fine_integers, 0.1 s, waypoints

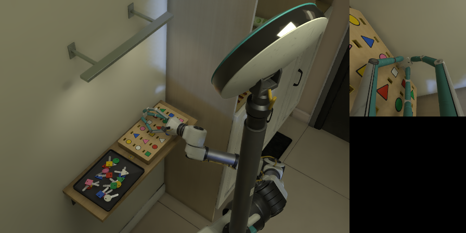R 763 -199 74, 95 26 -19, 32 -82 47, 27, tips 0 -21 200, 15 8 198, -18 11 199. Base. Camera -318 538 1514, 51 -43 -74, -62 -78 3
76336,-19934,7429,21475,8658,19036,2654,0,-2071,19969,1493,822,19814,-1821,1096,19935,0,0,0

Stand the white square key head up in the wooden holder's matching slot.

76223,-19950,6248,21907,8762,18652,1247,0,-1772,19907,1506,817,19808,-1601,735,19834,3,-5,-2
